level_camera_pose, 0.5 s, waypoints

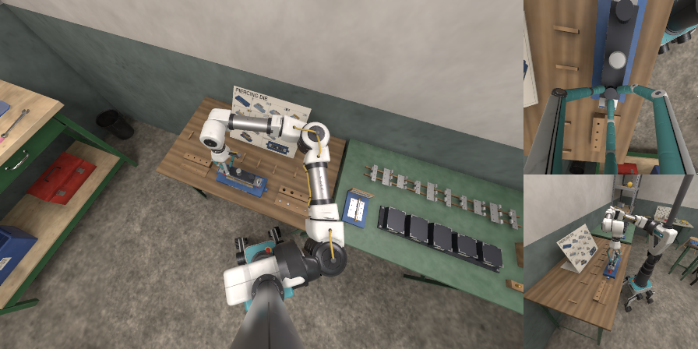R -177 816 363, 0 100 0, -68 -1 -73, 24, tips 0 -20 199, 16 11 198, -15 9 198. Base. Camera 939, 0 93 37, 100 0 0
R456704341500600500432499427024t500500500i500500500m500500500 B500500500

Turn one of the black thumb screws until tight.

R456704341500600500436499423009t500503501i498498502m502499502
